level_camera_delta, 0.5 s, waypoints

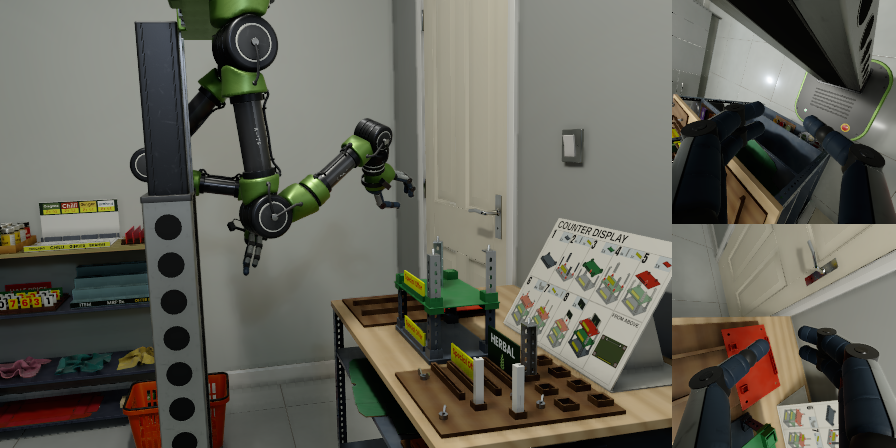R 178 160 1606, 59 54 60, 68 -73 -2, 30, tips 0 -24 146, 12 23 147, -12 23 147. L -267 349 1661, -9 74 -67, -38 59 71, 40, tips 0 29 146, 12 -28 146, -12 -28 147. Base. Camera 474, 0 14 99, 100 3 0

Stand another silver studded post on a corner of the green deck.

R526522379426495459501t500500500i500500500m500500499 L499500502500500500500t500501500i500500500m500500500 B500501500
